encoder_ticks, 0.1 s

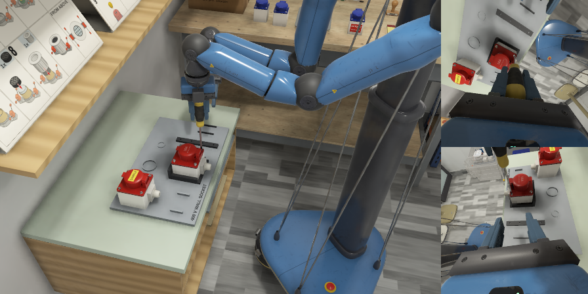R joints 46 -2 107 52 -108 93, 412 -315 163, 43 64 -64, 83 -55 0, 47. L joints -45 41 69 0 -110 112, 485 -196 228, 0 0 -100, -91 40 0, 30. Torso joints 845. Base. Camera 868 694 1025, -33 -64 -69, -89 46 -1
2566,2020,3260,2642,819,3111,47,1532,2515,2829,2049,801,3317,30,845,0,0,2048

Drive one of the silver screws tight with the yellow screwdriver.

2566,2021,3260,2642,819,3112,47,1531,2512,2832,2049,800,3011,0,845,0,0,2048
